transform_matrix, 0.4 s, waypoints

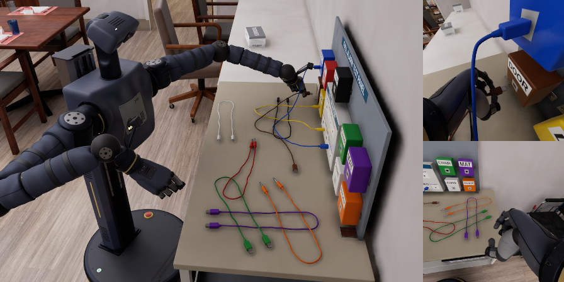R 440 -249 224, 3 50 -86, 100 -7 0, 14, tips 18 26 107, 18 67 108, 6 43 75, -10 40 67, -21 39 59. L 546 751 45, 44 17 -88, 36 -93 0, 4, tips 18 -33 107, 19 -60 109, 6 -44 64, -10 -41 57, -21 -41 52. Base. Camera 949 -910 941, -40 72 -57, 88 47 -4
right matrix: 0.064 0.997 0.033 0.440 0.863 -0.072 0.501 -0.249 0.502 -0.003 -0.865 0.224; gripper: 0.014; thumb: 0.018 0.026 0.107; index: 0.018 0.067 0.108; middle: 0.006 0.043 0.075; ring: -0.010 0.040 0.067; little: -0.021 0.039 0.059
left matrix: 0.821 0.363 0.440 0.546 0.319 -0.932 0.174 0.751 0.473 -0.003 -0.881 0.045; gripper: 0.004; thumb: 0.018 -0.033 0.107; index: 0.019 -0.060 0.109; middle: 0.006 -0.044 0.064; ring: -0.010 -0.041 0.057; little: -0.021 -0.041 0.052
base: 0.000 0.000 0.000

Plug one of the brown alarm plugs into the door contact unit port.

right gripper: 0.015; index: 0.018 0.068 0.108
left matrix: 0.827 0.350 0.441 0.549 0.309 -0.937 0.165 0.751 0.470 0.000 -0.883 0.048; gripper: 0.000; thumb: 0.020 -0.049 0.097; index: 0.022 -0.042 0.098; middle: 0.006 -0.045 0.063; ring: -0.011 -0.042 0.056; little: -0.022 -0.042 0.051
